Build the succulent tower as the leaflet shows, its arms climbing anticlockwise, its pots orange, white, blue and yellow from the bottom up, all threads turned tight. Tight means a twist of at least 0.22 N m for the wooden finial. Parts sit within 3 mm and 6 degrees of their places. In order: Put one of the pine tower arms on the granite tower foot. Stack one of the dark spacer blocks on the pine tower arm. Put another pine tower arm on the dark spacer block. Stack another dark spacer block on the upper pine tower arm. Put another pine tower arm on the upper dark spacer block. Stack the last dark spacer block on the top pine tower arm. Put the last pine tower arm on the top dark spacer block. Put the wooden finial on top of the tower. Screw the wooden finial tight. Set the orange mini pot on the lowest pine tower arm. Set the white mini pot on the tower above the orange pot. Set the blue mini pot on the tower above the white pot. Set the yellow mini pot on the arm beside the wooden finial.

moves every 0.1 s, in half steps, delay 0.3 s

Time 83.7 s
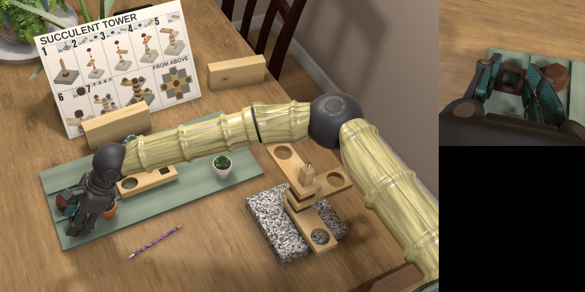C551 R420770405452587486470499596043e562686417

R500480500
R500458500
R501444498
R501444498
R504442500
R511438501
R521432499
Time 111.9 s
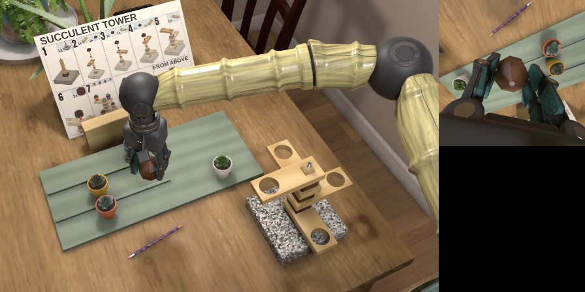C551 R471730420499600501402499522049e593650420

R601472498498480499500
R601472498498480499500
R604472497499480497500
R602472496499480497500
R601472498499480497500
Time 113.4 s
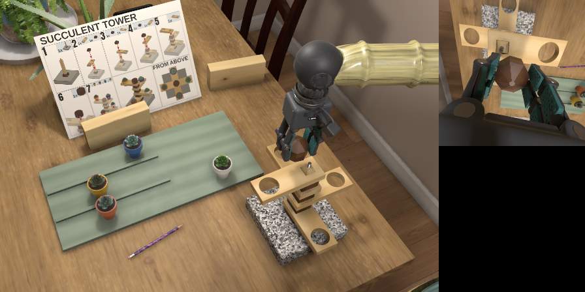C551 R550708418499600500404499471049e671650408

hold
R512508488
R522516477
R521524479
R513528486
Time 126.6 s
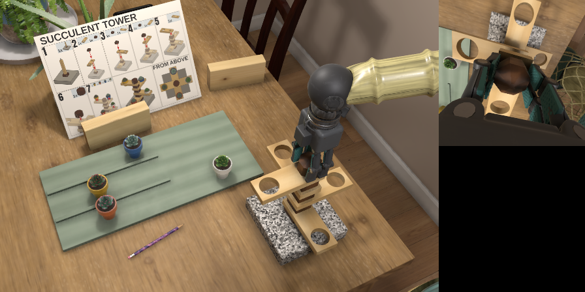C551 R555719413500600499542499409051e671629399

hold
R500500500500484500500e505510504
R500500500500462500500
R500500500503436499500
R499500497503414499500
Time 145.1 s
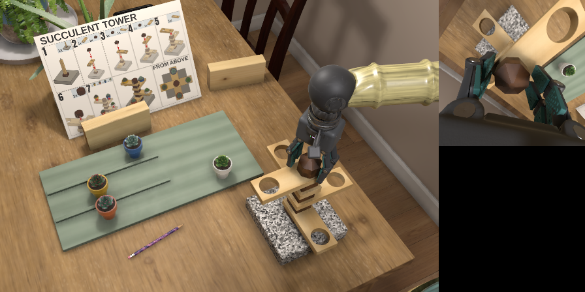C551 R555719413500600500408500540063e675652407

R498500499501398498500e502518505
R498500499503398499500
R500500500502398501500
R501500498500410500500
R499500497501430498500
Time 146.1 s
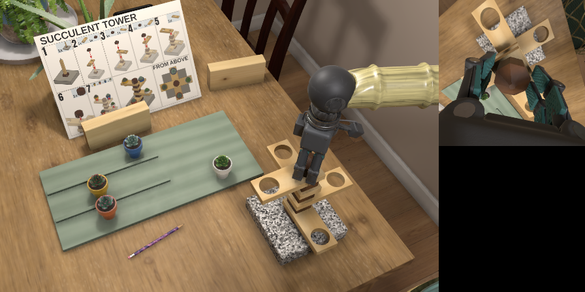C551 R555720414500600500466500406063e675658408

R500498500500500500460
R500500500500502500460
R499500502502502501490
R500500500500512500490
R500500500500532500490e497502501
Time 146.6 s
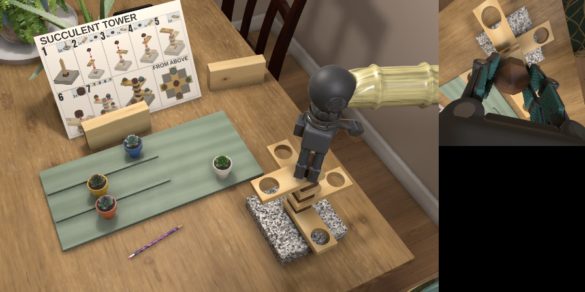C551 R555719413500600499466499406049e676658408

R500500500500558500500
R500500500500584500500
R500500500498598499500
R500500500497602501500e499492497
R500500500497602501500
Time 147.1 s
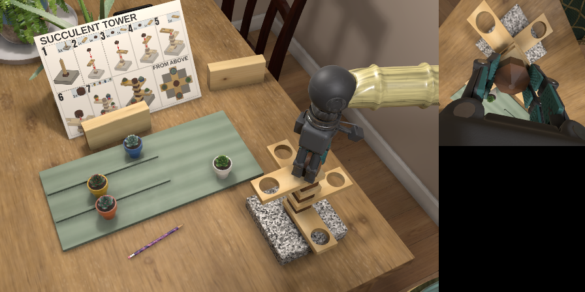C551 R555719413500600500438500422049e675656408

R500500500497602501500
R500500500498602504500
R499500502498602504500e504494495
R500500500498602504500
R499500502498602504500
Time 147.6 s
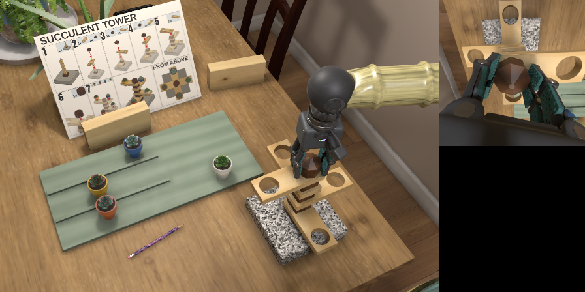C551 R555719413501600500400501508049e675652407

R499500502500602504500
R499500502501602503500e504490495
R499500502501602503500
R499500502501604503500
R499500502501604503500
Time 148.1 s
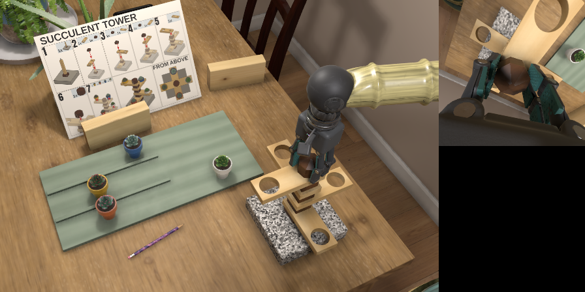C551 R555719413501600499451501587049e674649406

R499500502499602502500e501488494
R499500502499602502500
R499500502499602502500
R499500502499602502500e498484495
R499500502499602502500
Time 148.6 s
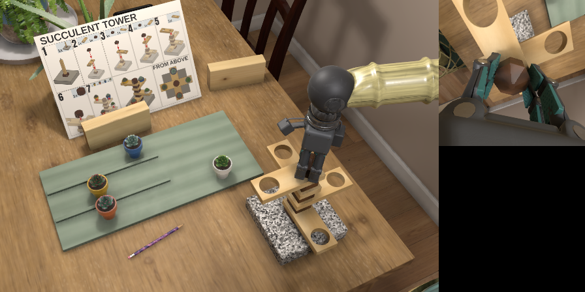C551 R555719413500600500546500589049e674644404

R499500502498602504500
R499500502498602504500
R499500502498602504500e501488494
R499500502498602504500
R499500502498602504500
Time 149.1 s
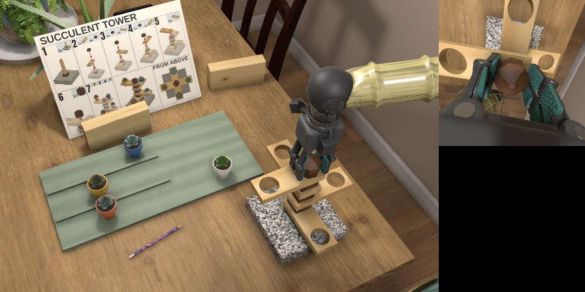C551 R555720413501600501599499512049e672638402

R499500502500602504500
R499500502500592504500e503486490
R499500502500570504500
R499500502501544503500
hold
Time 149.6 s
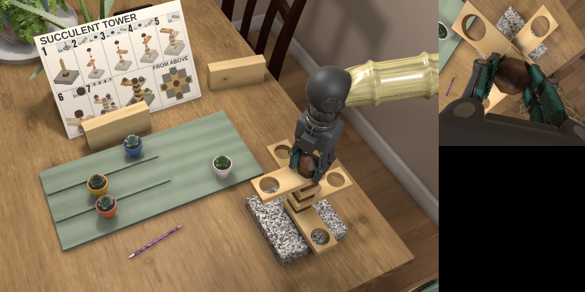C551 R555720413501600499566499425049e671632400

R499500502502504501500
hold
hold
R500500500500500500500
hold
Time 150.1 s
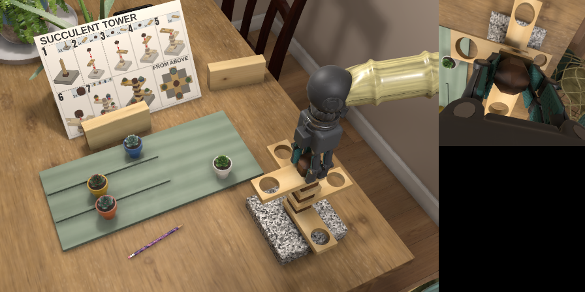C551 R555720413501600499543499410049e671631400

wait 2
R500500500500498500513
hold
R500500500500500500500
hold
R498500499502492501500
R498500499502470501500
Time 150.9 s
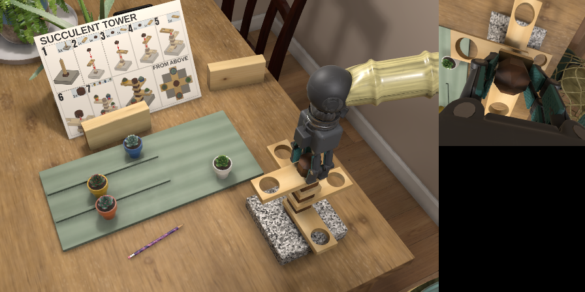C551 R555720413501600499543499410062e671631400

R500500500502446501500
R500500500502422501500
R500500500503404499500e506526510
R498500499501398498500
R498500499501398498500
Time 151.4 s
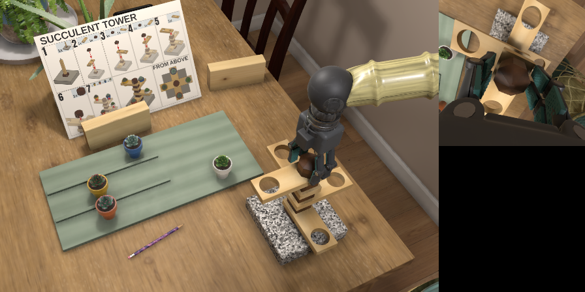C551 R555720414500600500568500426062e672634400

R498498499502398501500
R500500500502398501500e505526507
R500500500501398498500
R500500500501398498500
R498500499503398499500e505524507
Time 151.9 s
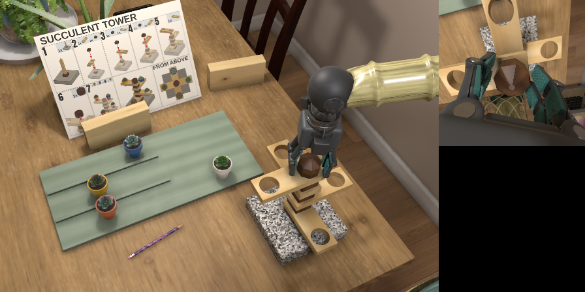C551 R555720414499600500599501514062e673640403

R499498497503398499500
R500500500501398498500
R500500500501398498500
R498500499500398500500e504520506
R498500499500398500500
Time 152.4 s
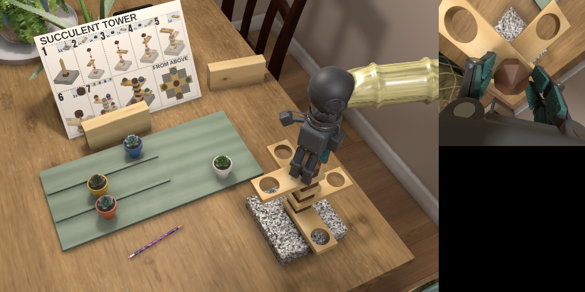C551 R555720414500600500543500590062e674645405

R500500500503398499500
R498500499503398499500e502518505
R499500497501398498500
R500500500501398498500
R500500500502398501500
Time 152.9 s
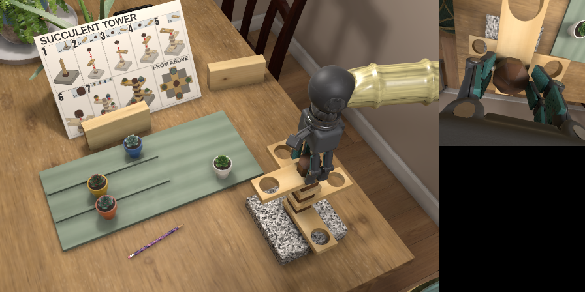C551 R555720414500600500449500586062e675650406

R498498499502398501500e500518504
R499500497501398498500
R498500499501398498500
R498500499503398499500
R500500500503398499500e500516504
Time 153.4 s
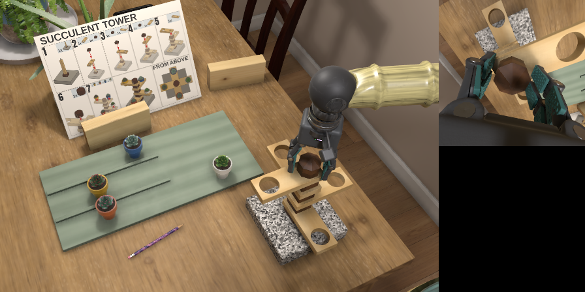C551 R555720414499600500400499505062e675654407

R500500500503398499500
R500500500501406498500
R499500497501426498500
R499498497500450500500
R498498499500478500500
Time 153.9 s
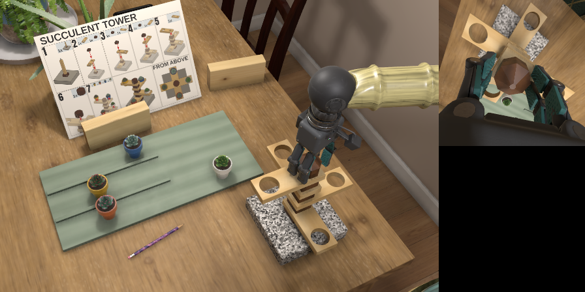C551 R555720414500600500440500420062e675657408

R500500500
R500500500500500500500
R498500499500500500460
R498500499500500500460
R498500499500500500460
